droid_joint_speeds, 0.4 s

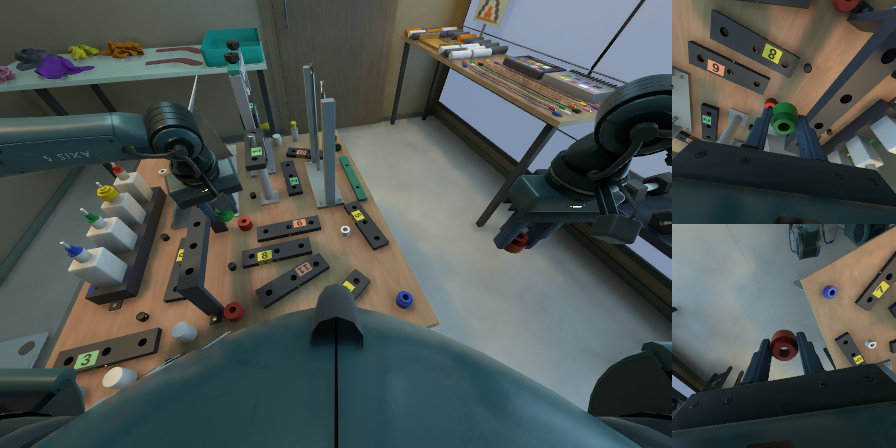R joints 127 75 -122 130 -80 87 -129, 336 -300 230, 1 1 -100, -1 100 1, 35. L joints 100 54 -106 115 -101 80 -90, 453 247 176, 20 10 -97, -47 88 0, 35. Torso joints 382. Base. Head 0 50. Camera 106 0 546, 64 0 -77, 0 -100 0

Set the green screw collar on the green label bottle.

[0.00, 0.00, 0.00, 0.00, 0.00, 0.00, 0.00, 1.00, 0.08, 0.46, 0.02, -0.04, 0.01, 0.17, 0.15, 1.00, 0.000, 0.000, 0.000, 0.000, 0.00, 0.00]
